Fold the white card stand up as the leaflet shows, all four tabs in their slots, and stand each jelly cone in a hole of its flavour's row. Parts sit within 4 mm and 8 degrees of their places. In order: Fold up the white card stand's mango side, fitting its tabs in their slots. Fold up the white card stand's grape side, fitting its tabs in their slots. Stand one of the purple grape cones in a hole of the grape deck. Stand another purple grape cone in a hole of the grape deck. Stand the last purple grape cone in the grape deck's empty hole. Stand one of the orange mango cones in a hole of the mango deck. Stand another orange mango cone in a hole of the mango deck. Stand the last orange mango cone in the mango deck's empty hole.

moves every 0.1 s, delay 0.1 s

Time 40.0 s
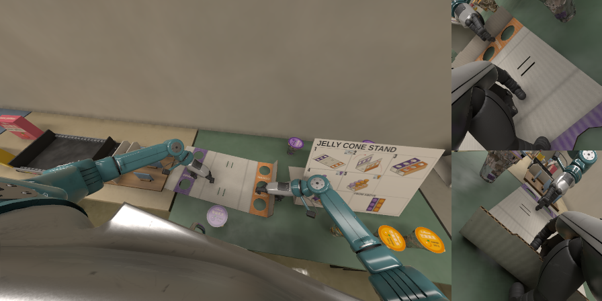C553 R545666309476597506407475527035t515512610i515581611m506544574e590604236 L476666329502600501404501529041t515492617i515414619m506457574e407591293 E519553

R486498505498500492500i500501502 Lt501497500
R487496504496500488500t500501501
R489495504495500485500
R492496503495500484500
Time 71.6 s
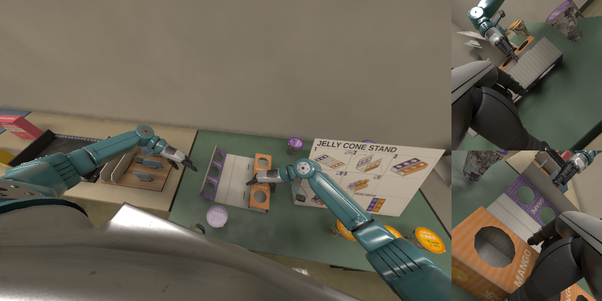C554 R539657315491600502404491526069t515488623i516600625m506544574e592598246 L457653336525597493407526525060t516504625i515402626m506457575e397583291 E519553

Ri500505498
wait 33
R500496500 L502502499
R500492500 L503503497500499500500
R500487500 L504504494500498500500e497499498
R500484500 L505504493500497499500e496499497
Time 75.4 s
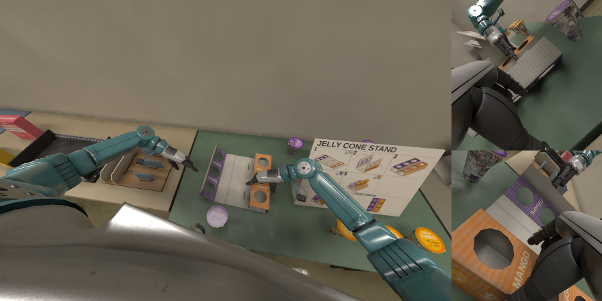C554 R539655315491600502404491526069t515488623i516601625m506544574e593598246 L458653335525597493407526524060t516504625i515402626m506457575e397583290 E519553

R500483500 L506505494
R500484500t500507501i500499500 L506505496500498499500
R501486500t500507502i500498501 L505505497
R503489499t500515503i500490502m500500498 L504504499
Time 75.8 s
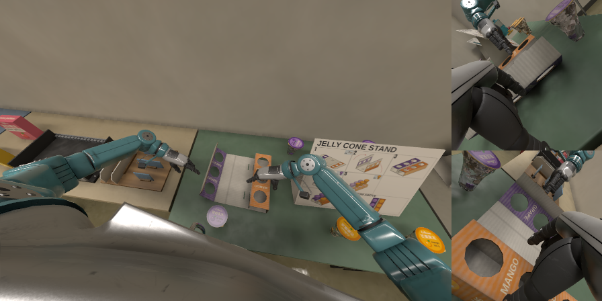C554 R539648315491600502404491526064t515492624i516598626m506544574e596596246 L460655333527596494406527521060t516504625i515402626m506457575e397584289 E519553

R507493498499499498500t500505500i500500499m500500501
R510495498499499495500t500507499i500496499m500500501 L501500500
R512497498499499493500t500505496i499494494m500500501
R513499497498498493500t500507495i499492495
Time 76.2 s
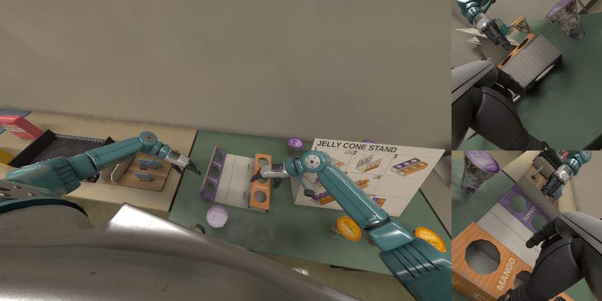C554 R543645315496600501403496525051t515502625i516593626m506544574e598594247 L461656333527596494406527521060t516504625i515402626m506457575e397584289 E519553

R514501496498498492500t500514500i500487501m500500498
R514502496498499492500t500499499i500501499m500500499
R513503497498499493500t500499497i500501497m500500501
R511505497498499494500t500505501i501494498m500500499
